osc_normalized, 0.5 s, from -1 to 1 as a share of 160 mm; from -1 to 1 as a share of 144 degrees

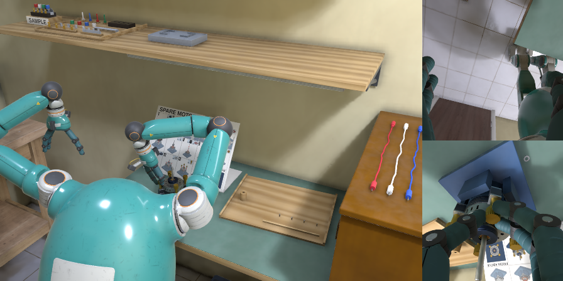R 358 -23 981, 17 -26 -95, 65 75 -10, 7, tips 0 -15 145, 12 8 145, -12 10 146. L 320 341 1095, 0 0 -100, 0 -100 0, 126, tips 0 75 145, 12 -74 147, -12 -74 147. Camera -834 -500 1815, 86 20 -46, 22 -98 0

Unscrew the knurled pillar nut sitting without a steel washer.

[-0.004, 0.007, -0.004, 0.051, -0.084, -0.292, 0.69, 0.000, -0.085, 0.019, 0.000, 0.099, 0.019, 0.000, 0.089, 0.019, 0.000, 0.000, 0.000, 0.000, 0.000, 0.000, -1.00, 0.000, 0.000, 0.000, 0.000, 0.000, 0.000, 0.000, 0.000, 0.000]
